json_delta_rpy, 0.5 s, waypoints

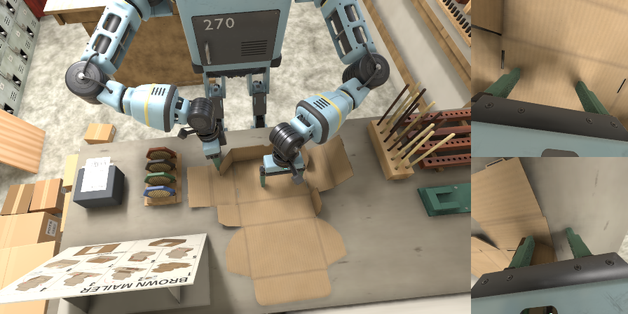R 412 -92 25, 20 15 -97, -98 -5 -21, 60. L 506 105 16, 16 1 -99, 5 -100 0, 106. Base. Camera 838 -39 840, -47 0 -89, 8 100 -4

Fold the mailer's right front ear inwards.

{"right": {"position": {"x": 1.9, "y": 24.9, "z": 5.0}, "rotation": {"roll": 7.6, "pitch": 9.6, "yaw": 1.8}, "grip": 0.64}, "left": {"position": {"x": -3.9, "y": 0.2, "z": -15.9}, "rotation": {"roll": 0.0, "pitch": 0.5, "yaw": -0.5}}, "base": {"forward": -0.1, "left": -0.1, "turn_left": 0.0}}
